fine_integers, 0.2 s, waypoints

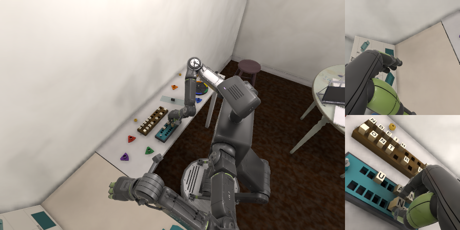R 383 -90 65, 3 -1 -100, 96 -27 3, 6, tips 16 32 124, 16 60 125, 7 45 63, -10 43 56, -22 42 51. L 349 491 380, 0 0 -100, -100 0 0, 96, tips 15 12 123, 21 -106 124, 4 -106 125, -13 -107 122, -28 -104 102. Base. Camera 131 643 1087, 21 -60 -77, -94 -33 0
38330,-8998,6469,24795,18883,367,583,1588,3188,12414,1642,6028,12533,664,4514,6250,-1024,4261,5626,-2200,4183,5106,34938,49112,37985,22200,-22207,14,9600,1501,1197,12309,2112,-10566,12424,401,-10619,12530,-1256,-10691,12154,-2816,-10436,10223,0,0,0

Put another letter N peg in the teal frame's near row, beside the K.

38261,-8980,5897,24792,18885,355,0,1807,4809,11901,1840,4489,11961,661,4515,6240,-1036,4288,5611,-2162,4188,5112,34918,49141,37986,22210,-22212,6,9600,1500,1197,12309,2112,-10566,12424,401,-10619,12530,-1256,-10691,12154,-2816,-10436,10223,-8,-4,1
